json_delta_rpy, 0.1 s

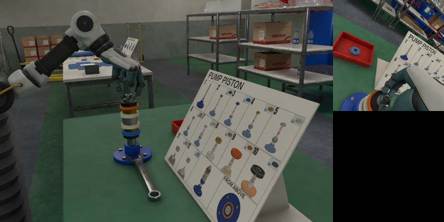R 487 -291 1004, 0 0 -100, 89 -45 0, 20, tips 16 28 125, 24 63 125, 6 63 125, -10 43 56, -22 42 50. Base. Camera 240 -1144 1209, 38 88 -29, 91 -40 -4

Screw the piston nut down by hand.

{"arm": {"position": {"x": 0.2, "y": -0.5, "z": -0.1}, "rotation": {"roll": -0.1, "pitch": -0.1, "yaw": 10.8}, "grip": 0.23, "thumb": {"thumb_x": 0.3, "thumb_y": -1.0, "thumb_z": -0.9}}}
